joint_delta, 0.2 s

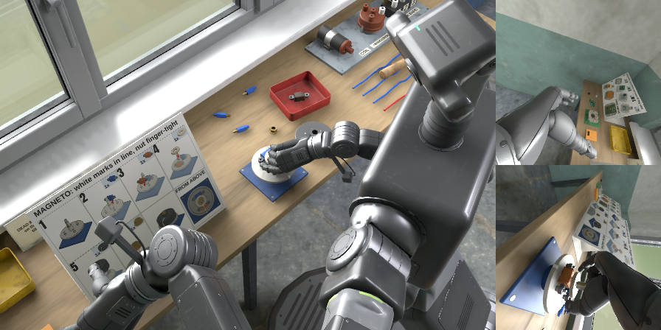R joints -22 14 -13 123 11 -38 -67, 360 -164 78, 69 -31 -65, 40 92 0, 43, tips 15 7 124, 14 86 126, 6 44 67, -10 40 59, -22 41 53. L joints 31 112 -20 135 -121 81 -22, 375 479 462, 76 -1 -65, 11 -98 14, 96, tips 15 12 123, 21 -106 124, 4 -106 125, -13 -107 122, -28 -104 102. Torso joints 331. Base. Camera -7 601 1237, 30 -50 -81, -87 -49 -2

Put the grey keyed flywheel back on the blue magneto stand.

R500500500500500500500501t500499500i500501500m500500506r500500503l501499503 B500500500
